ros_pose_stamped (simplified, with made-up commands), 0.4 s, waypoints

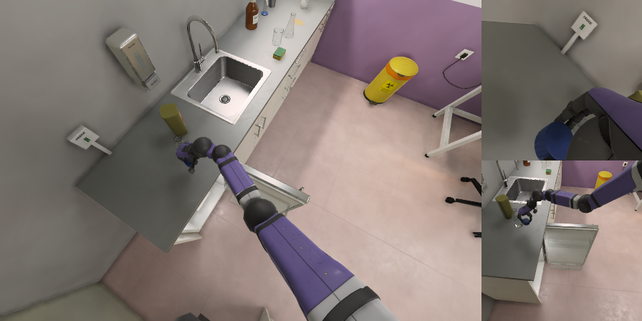R 605 -192 1022, 1 0 -100, 99 14 1, 41, tips 15 16 122, 24 73 123, 7 72 123, -8 28 65, -17 31 57. Base. Camera 229 -49 1785, 19 -33 -92, -86 -50 0
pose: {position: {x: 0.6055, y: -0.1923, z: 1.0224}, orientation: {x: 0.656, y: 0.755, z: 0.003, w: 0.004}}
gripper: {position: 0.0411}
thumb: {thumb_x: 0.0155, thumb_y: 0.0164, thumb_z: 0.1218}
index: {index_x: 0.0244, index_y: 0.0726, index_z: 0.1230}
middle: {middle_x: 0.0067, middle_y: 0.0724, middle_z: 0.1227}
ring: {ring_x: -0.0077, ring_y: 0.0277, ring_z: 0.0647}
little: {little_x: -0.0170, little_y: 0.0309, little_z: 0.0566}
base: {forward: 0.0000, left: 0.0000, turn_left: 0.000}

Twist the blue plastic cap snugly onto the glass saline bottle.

pose: {position: {x: 0.6032, y: -0.1937, z: 1.0826}, orientation: {x: 0.649, y: 0.760, z: 0.003, w: 0.004}}
gripper: {position: 0.0263}
thumb: {thumb_x: 0.0174, thumb_y: 0.0407, thumb_z: 0.1156}
index: {index_x: 0.0227, index_y: 0.0599, index_z: 0.1209}
middle: {middle_x: 0.0061, middle_y: 0.0597, middle_z: 0.1186}
ring: {ring_x: -0.0078, ring_y: 0.0277, ring_z: 0.0638}
little: {little_x: -0.0166, little_y: 0.0311, little_z: 0.0571}
